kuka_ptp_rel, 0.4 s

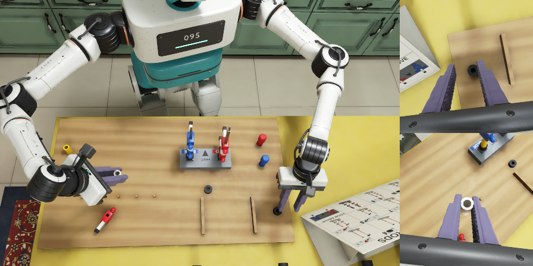R joints 85 62 -68 83 -62 106 -85, 437 -304 217, -21 48 -85, 92 40 0, 17. L joints 86 29 -86 69 -101 72 21, 656 159 105, 32 -13 -94, -35 -94 1, 38. Torso joints 295. Base. Camera 766 -221 1103, -39 18 -90, 32 95 5

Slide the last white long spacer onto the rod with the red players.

R: PTP_REL {A1 6.20, A2 -12.10, A3 -0.15, A4 0.59, A5 1.09, A6 2.07, A7 7.38}
R: GRIP(0.0)
L: PTP_REL {A1 -0.06, A2 0.03, A3 -0.03, A4 0.08, A5 -0.06, A6 -0.08, A7 0.06}
SET_torso({t1 0.9})
